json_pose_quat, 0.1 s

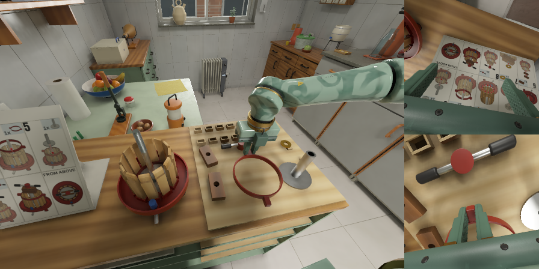R 440 -263 931, 1 0 -100, -21 -98 0, 14. L 382 356 1142, 17 0 -99, 0 100 0, 110. Base. Head -16 43. Camera 171 -23 1318, 70 -19 -69, -27 -96 0
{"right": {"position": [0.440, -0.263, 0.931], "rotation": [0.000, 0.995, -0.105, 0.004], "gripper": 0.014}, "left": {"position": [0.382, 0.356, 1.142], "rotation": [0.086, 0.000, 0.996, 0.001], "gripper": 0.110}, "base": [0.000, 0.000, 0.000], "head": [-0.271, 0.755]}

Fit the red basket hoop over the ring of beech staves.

{"right": {"position": [0.438, -0.240, 0.987], "rotation": [0.000, 0.979, -0.204, 0.000], "gripper": 0.000}}
